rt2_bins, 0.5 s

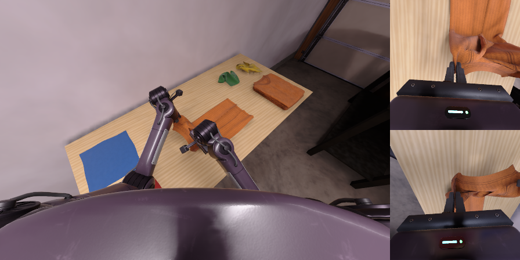R 395 -24 1000, 22 5 -97, 75 63 21, 4. L 546 104 1000, 15 -19 -97, -77 -64 0, 4. Base. Head 0 58. Camera 124 0 1577, 53 0 -85, 0 -100 0

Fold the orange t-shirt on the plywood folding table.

0 128 129 128 128 128 128 254 128 129 128 128 128 128 253 151 101 128 128 128
